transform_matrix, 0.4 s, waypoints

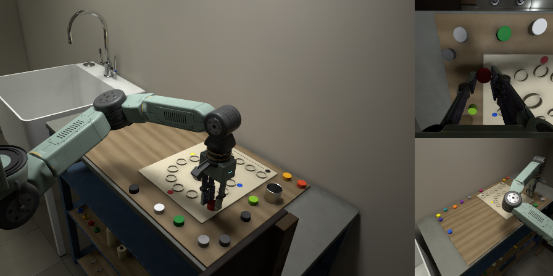R 653 -265 76, 0 -1 -100, 0 100 -1, 28. Base. Camera 124 -700 678, 64 58 -51, 71 -70 9
matrix: -1.000 0.000 -0.001 0.653 0.000 1.000 -0.008 -0.265 0.001 -0.008 -1.000 0.076; gripper: 0.028
base: 0.000 0.000 0.000

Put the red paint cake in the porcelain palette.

matrix: -1.000 0.001 -0.005 0.657 0.001 1.000 -0.005 -0.177 0.005 -0.006 -1.000 0.085; gripper: 0.019
